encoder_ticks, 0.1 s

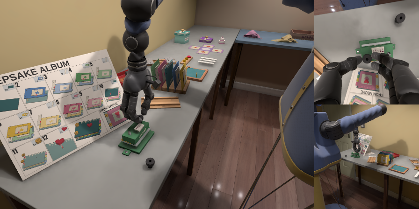R joints 108 15 -113 117 -66 7 111, 608 45 96, 0 -1 -100, 19 98 -1, 25, tips 0 -24 176, 15 22 177, -15 24 178. Torso joints 660. Base. Camera 303 552 509, 36 -77 -54, -90 -43 1
3279,2216,759,3379,1292,2132,3311,25,0,-24,176,15,22,177,-15,24,178,660,0,0,2048

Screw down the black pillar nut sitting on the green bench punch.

3291,2210,741,3378,1313,2139,3047,27,0,-25,176,15,24,178,-15,24,178,661,0,0,2048
